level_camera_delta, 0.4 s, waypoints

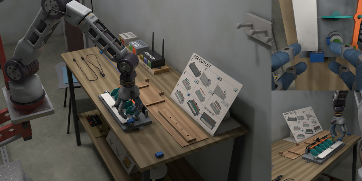R -43 903 1275, 0 100 -1, 90 1 43, 45, tips 18 -33 147, 18 28 147, -18 28 147, -18 -26 146. Base. Camera 980, -1 52 85, 100 1 0

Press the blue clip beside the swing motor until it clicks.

R500506501500500500484t500510500i500492500m500492500r500508500 B500500500
